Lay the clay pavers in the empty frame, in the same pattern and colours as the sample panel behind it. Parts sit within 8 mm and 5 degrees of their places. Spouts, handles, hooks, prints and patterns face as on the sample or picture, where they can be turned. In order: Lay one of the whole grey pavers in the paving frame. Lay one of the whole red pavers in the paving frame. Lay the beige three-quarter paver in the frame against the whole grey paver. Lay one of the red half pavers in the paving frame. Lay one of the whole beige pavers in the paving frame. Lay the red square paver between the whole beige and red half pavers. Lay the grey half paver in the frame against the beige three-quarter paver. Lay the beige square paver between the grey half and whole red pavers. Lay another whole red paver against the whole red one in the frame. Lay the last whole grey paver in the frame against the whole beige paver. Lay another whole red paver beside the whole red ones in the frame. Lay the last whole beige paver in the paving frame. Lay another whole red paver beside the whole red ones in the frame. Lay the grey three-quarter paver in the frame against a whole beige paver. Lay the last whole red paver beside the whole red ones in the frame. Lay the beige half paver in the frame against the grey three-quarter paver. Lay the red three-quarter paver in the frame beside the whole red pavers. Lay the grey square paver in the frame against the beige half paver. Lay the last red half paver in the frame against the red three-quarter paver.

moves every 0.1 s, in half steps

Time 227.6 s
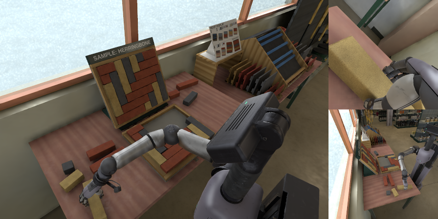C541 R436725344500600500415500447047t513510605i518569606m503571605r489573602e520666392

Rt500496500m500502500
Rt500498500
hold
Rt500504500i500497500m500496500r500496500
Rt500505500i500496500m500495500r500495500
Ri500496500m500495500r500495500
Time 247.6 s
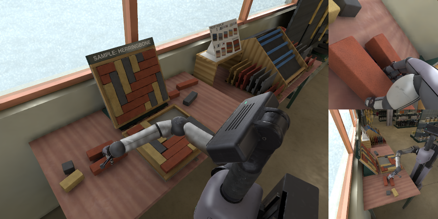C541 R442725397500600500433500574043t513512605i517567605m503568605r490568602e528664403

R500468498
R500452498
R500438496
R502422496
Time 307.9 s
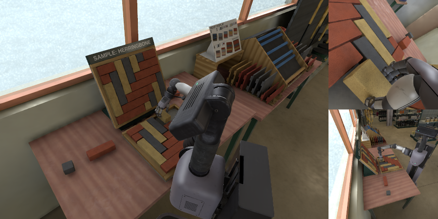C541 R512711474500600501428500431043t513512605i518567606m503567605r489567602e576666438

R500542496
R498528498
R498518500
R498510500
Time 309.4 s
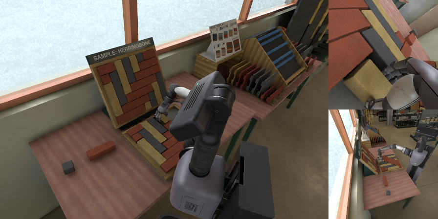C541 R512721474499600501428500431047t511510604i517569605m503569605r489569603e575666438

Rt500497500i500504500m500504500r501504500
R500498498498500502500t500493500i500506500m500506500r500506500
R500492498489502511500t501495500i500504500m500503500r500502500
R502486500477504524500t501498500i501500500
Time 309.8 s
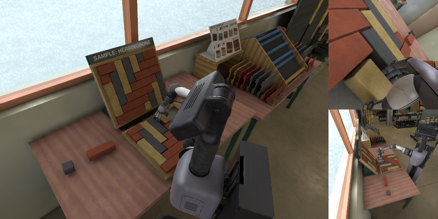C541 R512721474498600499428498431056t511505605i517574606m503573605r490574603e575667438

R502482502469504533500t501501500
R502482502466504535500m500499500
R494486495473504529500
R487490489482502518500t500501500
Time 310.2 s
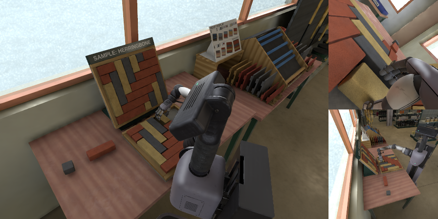C541 R511718474480596482429473435055t512505605i518572606m503573605r490573603e574667439

R480494480
R478496478496500504500e498494504
R480498480t500502500
R485498484
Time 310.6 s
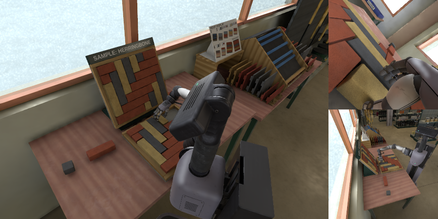C541 R508718471477595479430469436055t512505604i518572606m503573605r490573603e574667439

hold
R495498493t501502500
hold
Rt501503500
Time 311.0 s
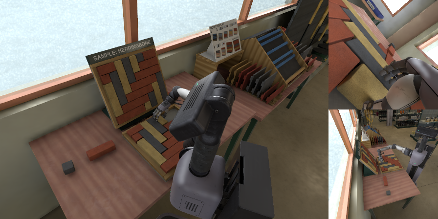C541 R507718470477595479430469436054t513506604i518572606m503573605r490573603e574667439

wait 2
Rt500502500
R500496500t500496500i500505500m500505500r500505499
R504490502t500490500i500510500m500510500r500510500
R508482505t500488500
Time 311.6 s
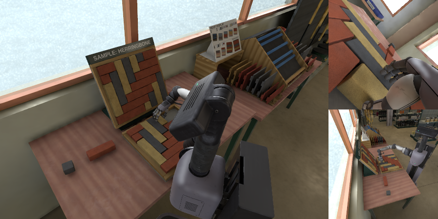C541 R507718470477595479430469436061t513503605i518577606m503577606r490577602e574667439

R508466505507500495500t500493500
R504456502509500489500
R492454497509504489500
R479462492507512491500
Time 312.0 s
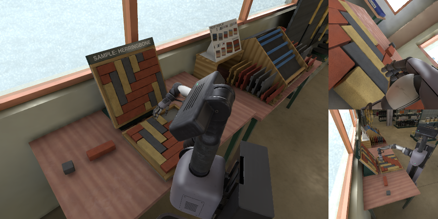C541 R508712471481597483428474435074t513496605i518582606m503582605r490583603e575667438

R459472484507520493500
R442478476505528494500
R425484466505538494500
R414488459505544492500
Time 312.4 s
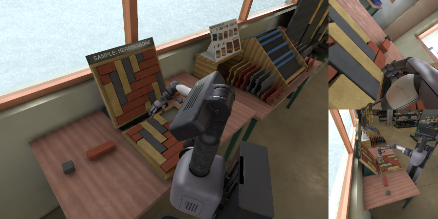C541 R501708469483598488419479445074t513496605i518582606m503582605r490583603e577667437

R406492454505548492500
R405496450505548490500
R405498448505550490500
R405498446505550490500
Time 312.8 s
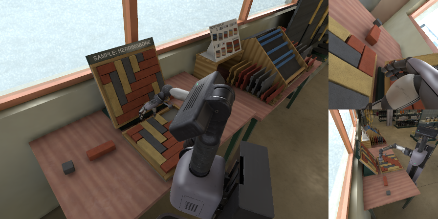C541 R487708462486599495407485467074t513496605i518582606m503582605r490583603e577665437

R407498444503550490500
R409496443503550492500
R410498441501550492500
R410496439501550492500
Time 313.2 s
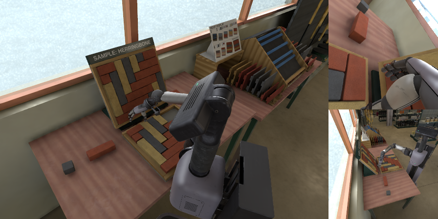C541 R473708454491600500401491492074t513496605i518582606m503582605r490583603e571663440

R412498437499550492500
R414498437499550492500
R416498435499552492500
R416498433499552492500
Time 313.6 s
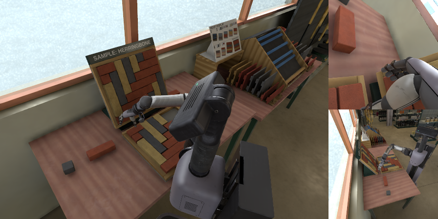C541 R459708445497600501402497519074t513496605i518582606m503582605r490583603e558660444

R419496431499552494500
R419498429498552496500
R423498428498552498500
R423498424500552500500
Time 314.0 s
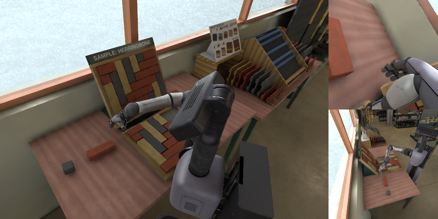C541 R447708434501600500411500545074t513496605i518582606m503582605r490583603e540658445

R426500420500552502500e372494475
R428502418500552502500
R434506421500548502500
R439510425500544502500
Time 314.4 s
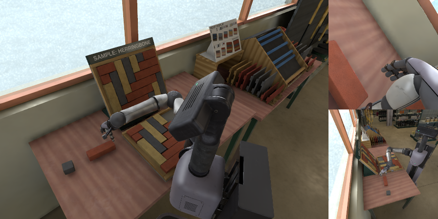C541 R435708422500600500426500568074t513496605i518582606m503582605r490583603e520656441

R450512437500536500500
R463512448500530500500
R475510465500520500500
R486508478502512500500
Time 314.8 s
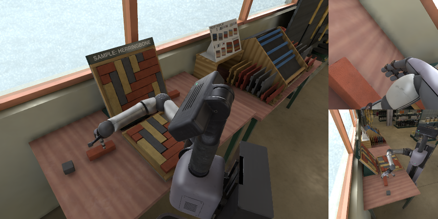C541 R429710414500600500438500579074t513496605i518582606m503582605r490583603e507656434

hold
hold
hold
hold
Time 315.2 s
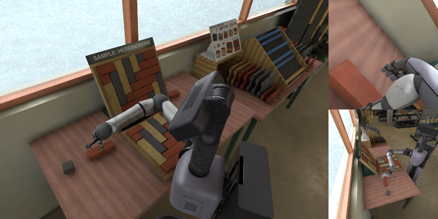C541 R427711413500600501441500581074t513496605i518582606m503582605r490583603e505656433

R500510496t500505500i500496500m500495500r500497499
R500524496t500507500i500495500m500498500r500495499
R500540496t500508501i499496501m500498500r500495500
R500550496t500501500i500499500m500497500
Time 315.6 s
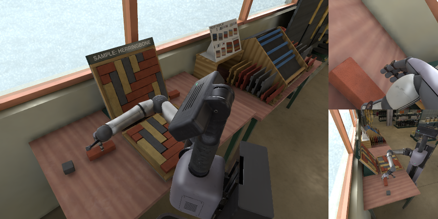C541 R427714412500600501441500581064t513502605i518578606m503580605r490578602e505657433

R502554496t500503500i500497500m500495500r500495500e496526500
R502552498t500501499i500499499e498528498
R502540498t500502500i500498500m500495500
R500528498t500502500i500497500
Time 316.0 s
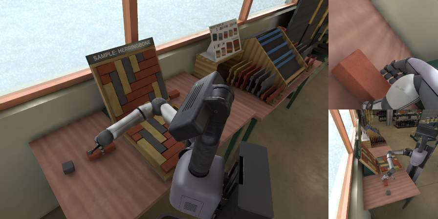C541 R427723412500600501441500581058t513504605i518576606m503574605r490574602e504661432

Rt500507500i500496500r500499500
Rt500519498i500490499m500496499
Rt500502500i500500499m500499500
Rt500495500i500501500m500501500
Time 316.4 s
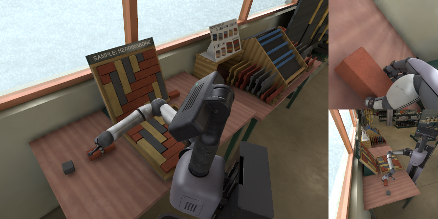C541 R427725412500600500441500581047t513511605i518571605m504571605r490573602e504662432

Rt500492500i500502500
Rt500495500m500501500
Rt500504500i500495500m500496500r500496500
Rt500505500m500495500r500495500
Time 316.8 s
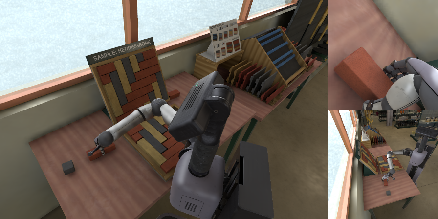C541 R427724412500600500441500581053t513506605i518572605m503572605r490572602e504662432

Ri500495500m500495500r500495500
Rt500504500i500501500m499500500r500495500
Rt500501500i500499500m500499500r500495500
Rt500512499i500493500m500497500r500499500
Rt501523496i500486499m500493499r500497500
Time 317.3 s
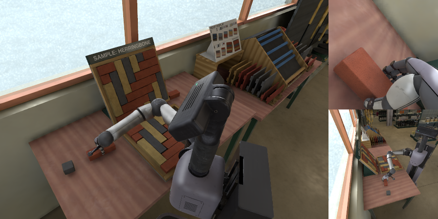C541 R427724412500600501441500581046t513510605i518568605m503569605r490568602e504662432

Rt502530492i499483497m500491498r500495499
hold
Rt502530492i499482497m501489498
hold
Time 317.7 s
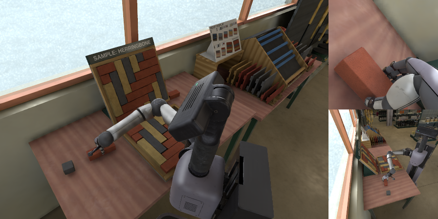C541 R427725412500600500441500581043t513512605i517567605m503567605r489567602e504662432

R502494498
R502490498m500490498
R500484498
R500476498
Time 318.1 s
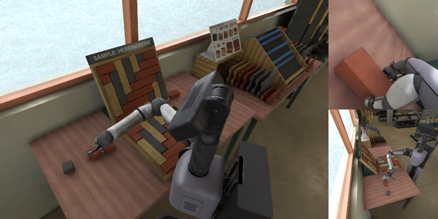C541 R427724412501600500441500581043t514512605i517567606m503567606r489567602e504662432

R500468498
R502462496
R502452498
R504446500t500531491i500482496
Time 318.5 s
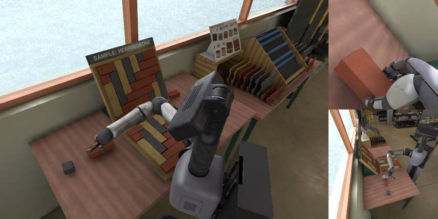C541 R427719413500600500441500581043t514512605i517567606m503567606r489567602e505660433

R510440505
R515440510
R524438519
R534440526e542486524
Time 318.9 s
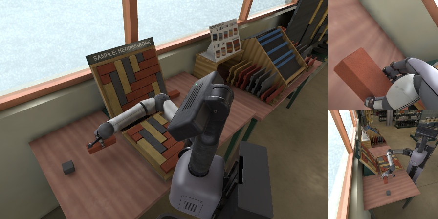C541 R430711415500600500441500581043t513512605i517567605m503567606r489567602e507656434

R543444534500498500500
R552450543
R561460552
R570468559500498500500
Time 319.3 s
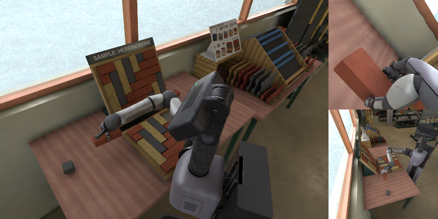C541 R438704422500600500441500580043t513512605i517567605m503567606r489567602e517655439

R576476564
R582482567500496500500
R585486569
R591490572
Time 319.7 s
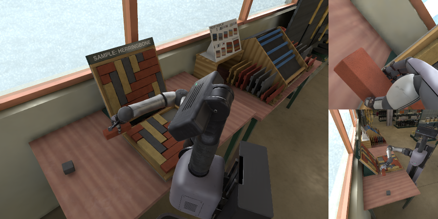C541 R450702433500600500439500579043t513512605i517567605m503567606r489567602e532655444

R595492574500498500500
R597492574500496500500
R601494577
R605494577
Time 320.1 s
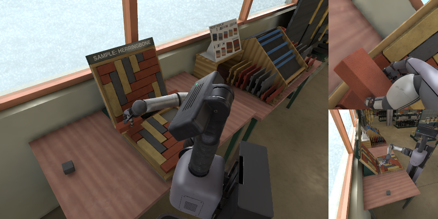C541 R465702445500600500438500578043t513512605i517567605m503567606r489567602e551658445

R607494577500498500500
R609494577500496500500
R609492577e615526459
R611494578502496498500
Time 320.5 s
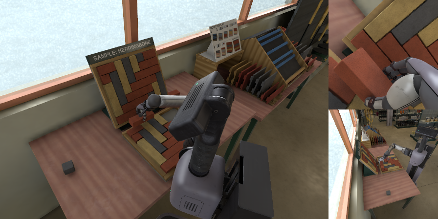C541 R482702457500600499436500577043t513512605i517567605m503567606r489567602e571663440

R613494576
R613492576502498498500
R613492574500496500500
R613494572
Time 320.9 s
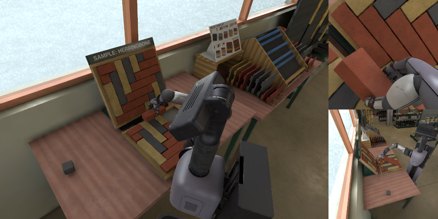C541 R499702469500600500435500576043t513512605i517567605m503567606r489567602e585666432

R612494570500496500500
R608494565
R599494558t499531491
R589494551502498500500
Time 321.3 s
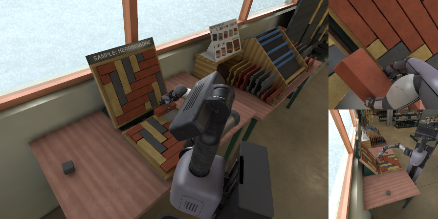C541 R516702480500600500434500575043t512512605i517567605m503567606r489567602e594669424

R574492542
R559494534
R542494524
R529494515
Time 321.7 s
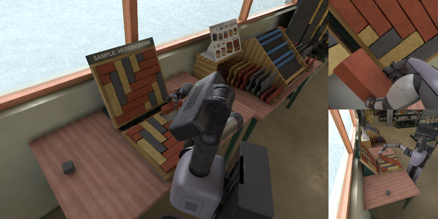C541 R526702486500600500433500575043t511512605i517567605m503567606r489567602e598670421

R515492508
R508492503t502531491r501495500
hold
R500494498500498500500
